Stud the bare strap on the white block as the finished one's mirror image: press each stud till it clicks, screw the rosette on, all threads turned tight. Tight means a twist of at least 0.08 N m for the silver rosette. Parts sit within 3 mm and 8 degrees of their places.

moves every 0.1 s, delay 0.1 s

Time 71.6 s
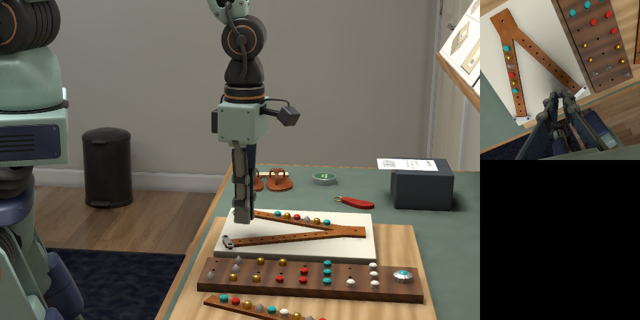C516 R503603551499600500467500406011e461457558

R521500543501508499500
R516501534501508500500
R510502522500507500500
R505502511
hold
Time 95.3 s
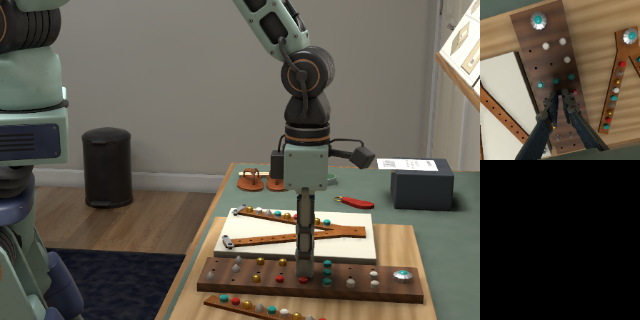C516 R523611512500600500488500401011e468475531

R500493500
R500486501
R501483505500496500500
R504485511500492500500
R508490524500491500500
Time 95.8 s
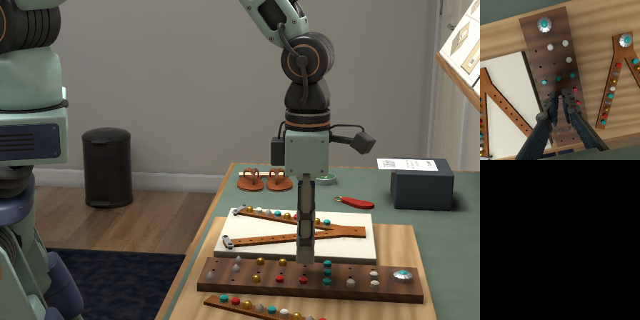C516 R524605514500600500494500400011e466471533

R512496538500490500500
R515499543500490500500e508500516
R515500544500490501500e509501515
R514500543500491500500e510502517
R515500542500491500500
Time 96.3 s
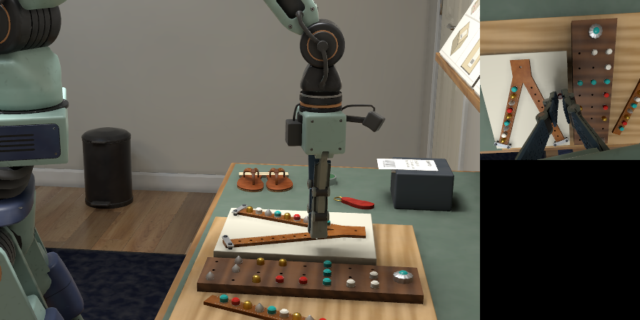C516 R530604534500600500511500401011e469470540

R512501533501490500500
R508503523501491500500
R503503512501495499500
R501501504500498499500
hold
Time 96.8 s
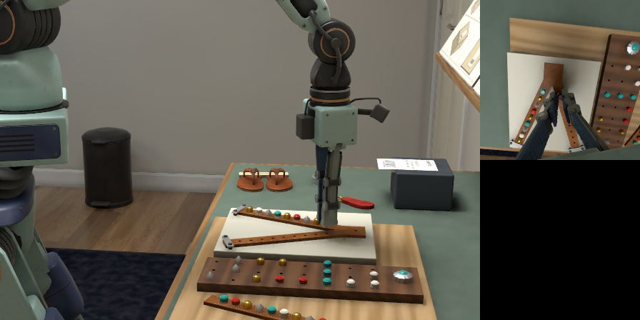C516 R535605547500600500524500403011e473472546

hold
R500504500
R500507500
R501508500
R500507500
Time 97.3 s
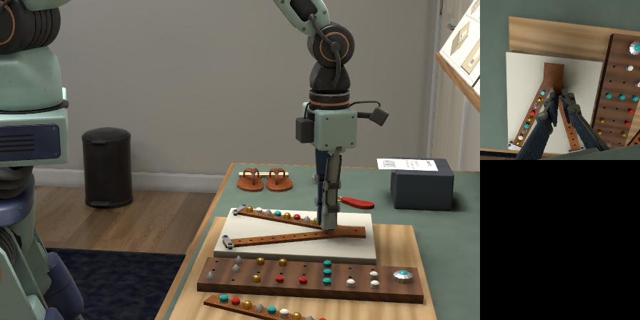C516 R535607547500600500524500403011e474473546

R500507500
R500507500
R500508500
R500510500
R500510500
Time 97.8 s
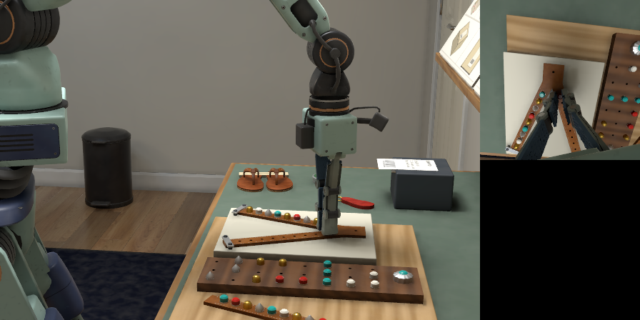C516 R535609547501600500524500403011e475474546

hold
hold
R499503500
R499500500500500501510
R499499500500500501509
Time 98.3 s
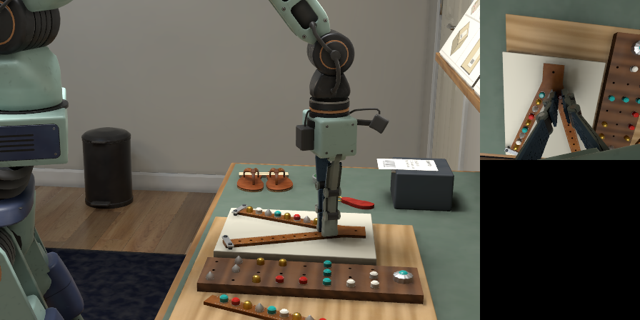C516 R535609547500600500524500403011e475474546

hold
hold
hold
hold
R500494500
R500489499
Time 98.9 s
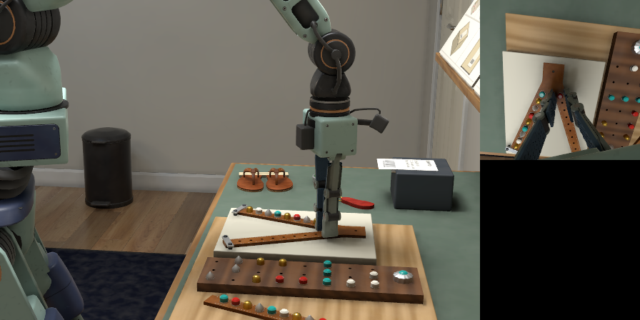C516 R535608547500600500524500403020e475474546

R497488497500503500500
R491491492500507500500
R479496482500508500500
R469498473500508500500
R464500468500508500500
